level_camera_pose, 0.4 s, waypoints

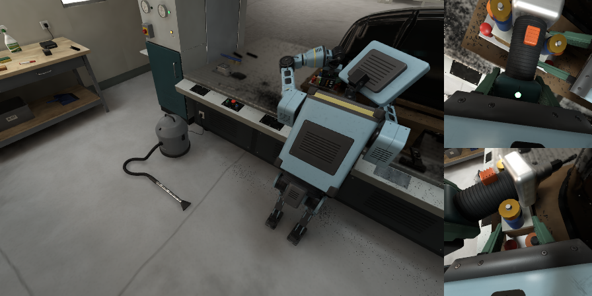R 833 737 1478, -61 63 48, 62 1 78, 56. L 757 703 1435, 12 95 28, 92 0 -39, 70. Base. Camera 1046, 1 70 72, 100 -1 0
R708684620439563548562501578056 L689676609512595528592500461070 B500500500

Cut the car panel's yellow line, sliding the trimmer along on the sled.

R708684620439562549562501578016 L690675611512595529592500462060
